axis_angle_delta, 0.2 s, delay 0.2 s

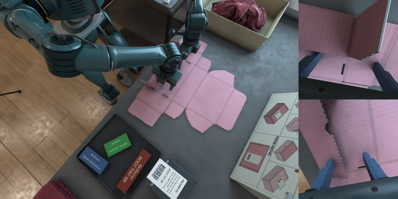R 518 -30 31, -2 0 -100, 100 1 -2, 61. L 514 153 15, 1 0 -100, -3 100 0, 110. Base. Camera 665 -313 652, -24 27 -93, 80 60 -3

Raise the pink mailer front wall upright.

right position: -0.8 -0.2 0.7; rotation: -0.23 -0.96 -0.16 1.1; gripper: 6.0
left position: -0.2 0.1 -0.9; rotation: 0.43 0.57 -0.69 1.1; gripper: 11.0
base: 0.0 0.0 0.0
